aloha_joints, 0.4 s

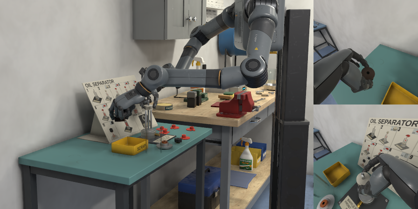R joints 48 55 -92 98 -11 -19 143, 548 -35 153, -5 64 -77, 100 -3 -9, 22, tips 17 18 124, 25 68 125, 6 45 63, -14 43 57. L joints 7 39 -17 94 26 -47 66, 634 322 174, 22 -45 -86, -85 -53 6, 21, tips 16 -22 123, 26 -73 125, 6 -45 63, -14 -43 56. Torso joints 889. Base. Camera 446 1897 502, 3 -98 -17, -100 -3 0
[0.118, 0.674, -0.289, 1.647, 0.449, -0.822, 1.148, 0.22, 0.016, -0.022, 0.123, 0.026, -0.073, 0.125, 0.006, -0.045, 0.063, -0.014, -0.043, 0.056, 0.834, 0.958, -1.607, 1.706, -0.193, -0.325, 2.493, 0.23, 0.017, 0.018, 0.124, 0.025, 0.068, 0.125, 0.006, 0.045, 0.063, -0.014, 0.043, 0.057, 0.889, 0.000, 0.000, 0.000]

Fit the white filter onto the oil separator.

[0.118, 0.674, -0.289, 1.646, 0.450, -0.821, 1.148, 0.06, 0.019, -0.034, 0.121, 0.025, -0.060, 0.122, 0.006, -0.045, 0.063, -0.013, -0.043, 0.056, 0.599, 0.759, -1.428, 1.407, -0.333, -0.207, 2.421, 0.07, 0.020, 0.033, 0.121, 0.024, 0.055, 0.121, 0.006, 0.045, 0.064, -0.013, 0.043, 0.056, 0.889, 0.000, 0.000, 0.000]
